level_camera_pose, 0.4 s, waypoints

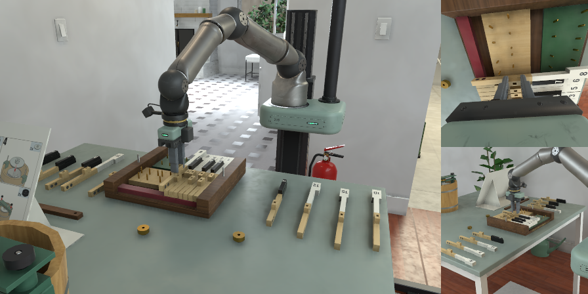R -119 389 910, 1 100 0, 37 0 93, 25. Base. Camera 464, 0 34 94, 100 0 0
R470597478501600500537500593025 B500500500

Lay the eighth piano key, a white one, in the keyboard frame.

R470600478501600500537500593013
